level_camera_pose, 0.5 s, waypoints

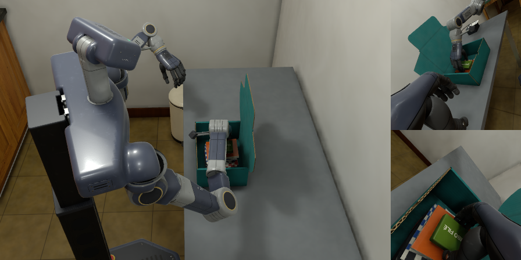R 98 1181 1142, 17 99 1, -2 0 100, 55, tips 15 11 125, 21 81 125, 4 81 125, -12 81 122, -28 77 109. L -107 1043 1392, 15 98 -15, -69 21 69, 47, tips 15 -16 125, 21 -77 126, 4 -78 125, -13 -78 122, -28 -80 109. Base. Camera 2044, 0 69 72, 100 0 0
R525795536517599501498500600055t500500500i500500500m500500500r500500500l500500500 L473761598515598485431521569047t500500500i500500500m500500500r500500500l500500500 B500500500

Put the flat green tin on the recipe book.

R524798535517599501498500600040t500519498i500491499m500493499r500498500 L473761598515598485431521569046t499500500
